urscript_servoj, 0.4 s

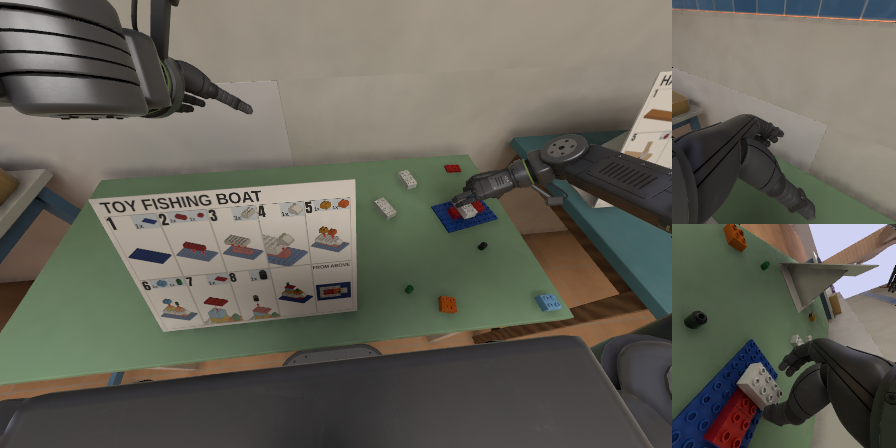R joints 77 78 -94 84 133 -63 -118, 479 -399 64, 37 6 -93, -16 99 0, 47, tips 11 9 104, 19 68 105, 5 69 105, -9 36 49, -18 34 45. L joints 145 48 -118 135 68 -73 154, 477 125 364, 53 -51 -67, -69 -73 1, 81, tips 13 10 103, 18 -89 104, 3 -89 105, -11 -90 102, -24 -88 86. Torso joints 616. Base. Camera 122 -8 536, 56 -5 -83, -10 -100 0
servoj([1.3461, 1.3592, -1.6342, 1.4597, 2.3296, -1.0923, -2.0610]) # right
rq_move(107) # right
set_thumb([0.011, 0.009, 0.104]) # right
set_index([0.019, 0.068, 0.105]) # right
set_middle([0.005, 0.069, 0.105]) # right
set_ring([-0.009, 0.036, 0.049]) # right
set_little([-0.018, 0.034, 0.045]) # right
servoj([2.5349, 0.8441, -2.0543, 2.3595, 1.1788, -1.2664, 2.6852]) # left
rq_move(0) # left
set_thumb([0.013, 0.010, 0.103]) # left
set_index([0.018, -0.089, 0.104]) # left
set_middle([0.003, -0.089, 0.105]) # left
set_ring([-0.011, -0.090, 0.102]) # left
set_little([-0.024, -0.088, 0.086]) # left
set_torso([0.616])
set_base([0.000, 0.000, 0.0000])

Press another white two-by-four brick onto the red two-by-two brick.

servoj([1.4043, 1.4181, -1.6470, 1.7633, 2.0714, -0.7866, -1.4916]) # right
rq_move(0) # right
set_thumb([0.013, -0.009, 0.104]) # right
set_index([0.020, 0.086, 0.105]) # right
set_middle([0.006, 0.089, 0.105]) # right
set_ring([-0.009, 0.033, 0.054]) # right
set_little([-0.017, 0.033, 0.048]) # right
